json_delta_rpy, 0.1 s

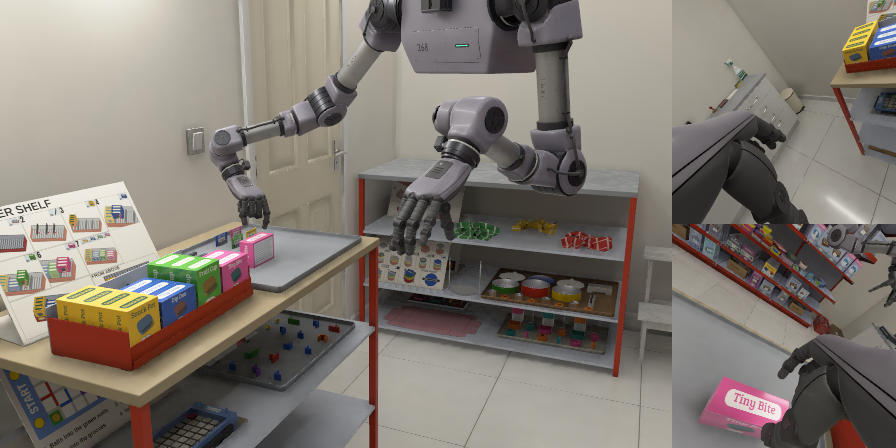R 298 -521 124, 2 -1 -100, -28 96 -1, 37, tips 15 11 124, 24 82 126, 5 43 74, -11 40 66, -27 38 59. L 380 279 268, 0 0 -100, -100 0 0, 96, tips 15 12 123, 26 -105 124, 5 -106 125, -16 -106 122, -40 -102 103. Base. Camera 1080 1046 558, -54 -80 -25, -83 56 -1

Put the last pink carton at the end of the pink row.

{"right": {"position": {"x": -1.7, "y": -0.4, "z": -2.2}, "rotation": {"roll": 0.5, "pitch": -0.1, "yaw": 0.9}}}
